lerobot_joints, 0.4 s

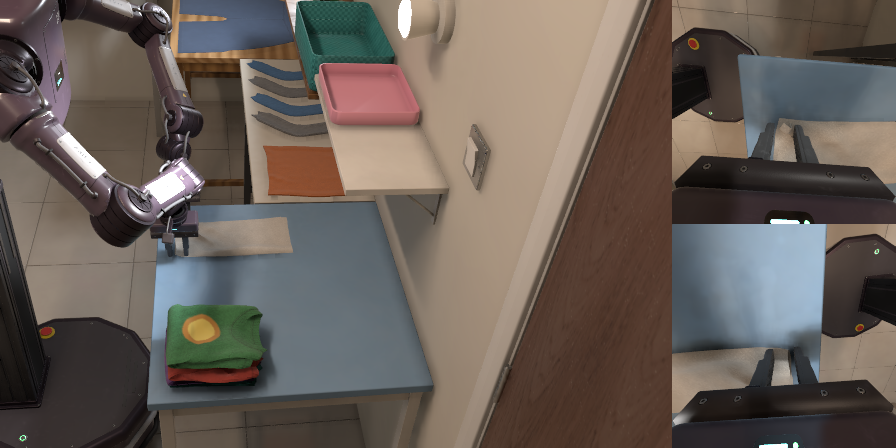R joints 47 26 -92 91 -57 -35 52, 348 -26 14, 4 14 -99, -100 1 -4, 28. L joints 56 34 -103 97 -50 -28 52, 351 82 14, 4 -14 -99, 100 0 4, 27. Torso joints 830. Base. Camera 440 -1365 1203, 17 76 -63, 99 -14 9
{"right_j1.pos": 47.4, "right_j2.pos": 26.4, "right_j3.pos": -92.2, "right_j4.pos": 91.3, "right_j5.pos": -56.7, "right_j6.pos": -35.0, "right_j7.pos": 52.2, "right_grip.pos": 25, "left_j1.pos": 55.9, "left_j2.pos": 34.3, "left_j3.pos": -103.1, "left_j4.pos": 96.5, "left_j5.pos": -50.1, "left_j6.pos": -28.3, "left_j7.pos": 52.0, "left_grip.pos": 25, "t1.pos": 829.6, "forward.pos": 0.0, "left.pos": 0.0, "turn_left.pos": 0.0}

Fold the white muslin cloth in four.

{"right_j1.pos": 47.6, "right_j2.pos": 26.1, "right_j3.pos": -92.0, "right_j4.pos": 90.2, "right_j5.pos": -56.6, "right_j6.pos": -34.3, "right_j7.pos": 51.5, "right_grip.pos": 18, "left_j1.pos": 55.9, "left_j2.pos": 34.0, "left_j3.pos": -103.0, "left_j4.pos": 95.6, "left_j5.pos": -50.1, "left_j6.pos": -27.7, "left_j7.pos": 51.5, "left_grip.pos": 19, "t1.pos": 829.3, "forward.pos": 0.1, "left.pos": -0.1, "turn_left.pos": 0.0}
